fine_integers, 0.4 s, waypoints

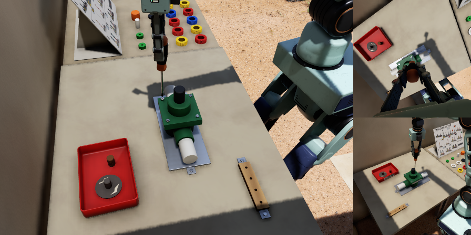R 505 -91 270, 0 -1 -100, -45 -89 1, 28. Base. Camera 726 516 717, -27 -62 -74, -92 40 1
50467,-9136,27010,30482,-7323,-2,2837,0,0,0

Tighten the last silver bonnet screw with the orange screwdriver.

50673,-8972,27075,30680,6745,-56,0,3,-2,0
